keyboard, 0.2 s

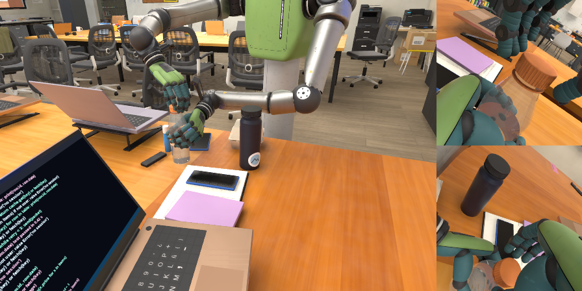R -136 287 858, 1 100 0, 81 0 -59, 49, tips 15 15 124, 21 79 126, 4 79 126, -12 79 122, -28 81 109. L -162 385 846, -85 43 -32, -34 2 94, 29, tips 15 -20 123, 21 -64 124, 4 -65 125, -12 -73 121, -27 -76 109. Camera 489, -1 45 89, 100 2 0

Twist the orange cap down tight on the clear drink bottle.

L> x15
